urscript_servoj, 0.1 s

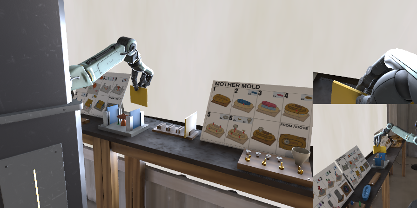R joints 89 16 101 13 -76 13, 180 -608 219, 33 -6 -94, -6 -100 5, 1, tips 20 45 148, 31 65 150, 8 65 150, -13 52 68. Torso joints 822. Base. Camera -681 118 402, 69 -69 -23, -70 -71 1
servoj([1.5447, 0.2875, 1.7701, 0.2238, -1.3271, 0.2189])
rq_move(253)
set_thumb([0.020, 0.045, 0.148])
set_index([0.031, 0.065, 0.150])
set_middle([0.008, 0.065, 0.150])
set_ring([-0.013, 0.052, 0.068])
set_torso([0.822])
set_base([0.000, 0.000, 0.0000])

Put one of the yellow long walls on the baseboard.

servoj([1.5297, 0.3171, 1.7516, 0.3669, -1.3951, 0.0454])
rq_move(255)
set_thumb([0.021, 0.058, 0.143])
set_index([0.029, 0.057, 0.147])
set_middle([0.008, 0.058, 0.146])
set_base([0.000, 0.000, 0.0004])
